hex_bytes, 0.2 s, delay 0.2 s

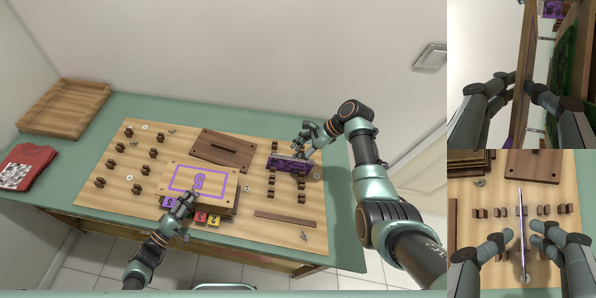R 267 662 463, -46 88 8, 19 2 98, 20, tips 0 -19 145, 12 18 147, -12 18 147. L -101 697 303, 58 -14 80, 10 99 11, 0, tips 0 9 144, 12 -8 147, -12 -7 146. Base. Head 0 54. Camera 1641, 0 81 58, 100 0 0

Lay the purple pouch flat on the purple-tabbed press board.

800800800800800800D808008008008008008008008008008027FB8007FB7FC7F9FFF800800800800800800800800800800800800800800
